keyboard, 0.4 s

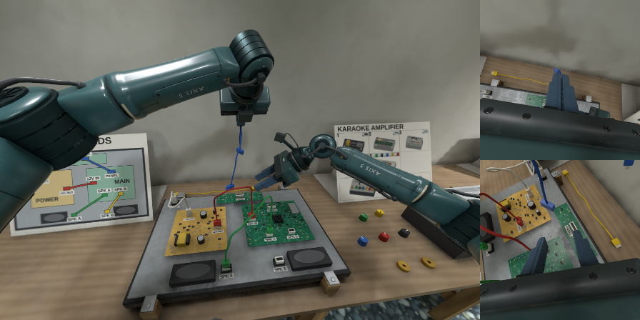R 60 318 403, -76 64 11, 15 1 99, 42. L 3 139 457, -7 71 70, 99 0 10, 1. Base. Camera 463, 0 51 86, 100 0 0

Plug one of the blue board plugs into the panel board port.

R> f9 L> d1 x1
